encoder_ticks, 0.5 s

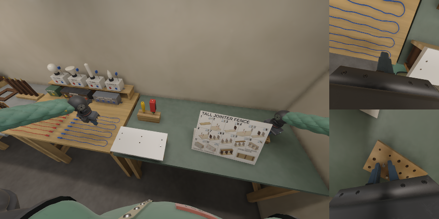R joints 69 69 -107 76 91 -52 -105, 687 -716 45, 1 0 -100, 92 39 1, 21. L joints 54 78 -80 114 -110 65 32, 607 505 184, 9 -1 -100, -11 -99 0, 0. Torso joints 906. Base. Camera 141 4 864, 67 5 -74, 7 -100 0
2832,2828,828,2909,3088,1460,849,21,2663,2941,1138,3343,793,2791,2418,0,906,0,0,2048

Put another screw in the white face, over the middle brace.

2832,2828,828,2909,3088,1460,849,0,2663,2941,1138,3343,793,2791,2417,0,906,0,0,2048
